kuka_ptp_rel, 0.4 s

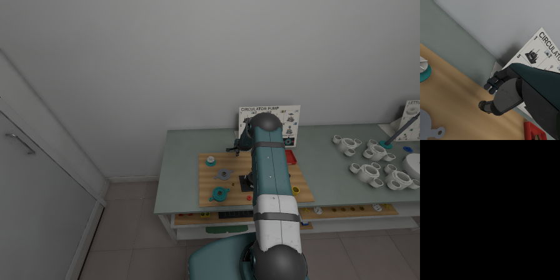R joints 14 67 85 -9 -1, 685 -139 867, 0 -1 -100, 97 -23 0, 27, tips 15 26 124, 24 68 125, 6 68 125. Torso joints 787. Camera 18 158 1739, 67 -12 -73, -18 -98 0

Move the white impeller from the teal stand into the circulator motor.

PTP_REL {A1 -8.43, A2 -0.01, A3 0.16, A4 -0.28, A5 0.16}
GRIP(26.8)
